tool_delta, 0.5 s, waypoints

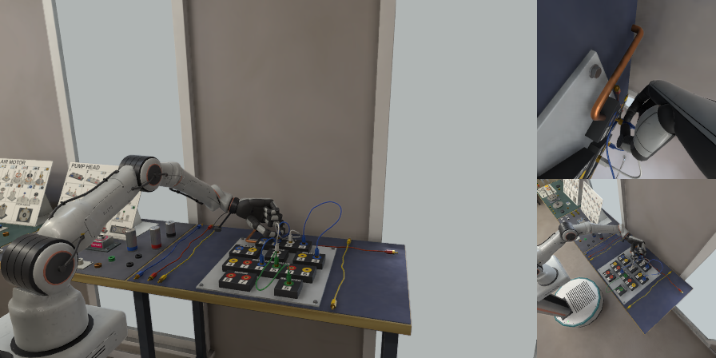R 31 570 1338, 62 34 -70, 72 10 69, 0, tips 25 51 155, 26 77 157, 9 64 89, -14 61 79, -32 60 72. Base. Camera 1477, -1 26 97, 100 2 0

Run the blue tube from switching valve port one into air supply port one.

R507498503t506535478i508468477m500499500r500500500l501499501 B500500500
